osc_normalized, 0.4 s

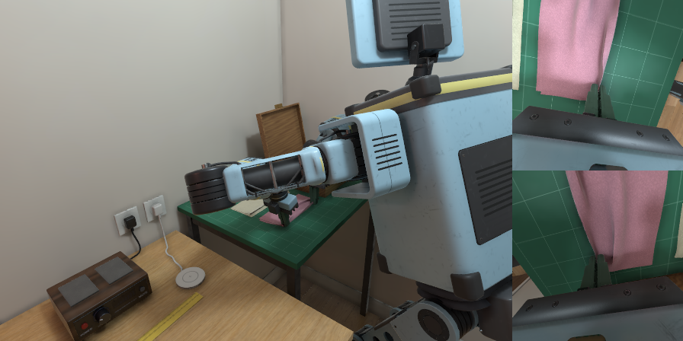R 399 101 864, 0 0 -100, 92 38 0, 2. L 321 279 867, 11 -25 -96, -92 -38 0, 2. Base. Camera -427 717 1411, 84 -38 -37, -44 -90 -6

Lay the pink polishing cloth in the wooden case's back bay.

[0.083, 0.019, 0.130, 0.007, -0.014, 0.001, 1.00, 0.076, 0.020, 0.131, 0.012, -0.014, 0.012, 1.00, 0.000, 0.000, 0.000]
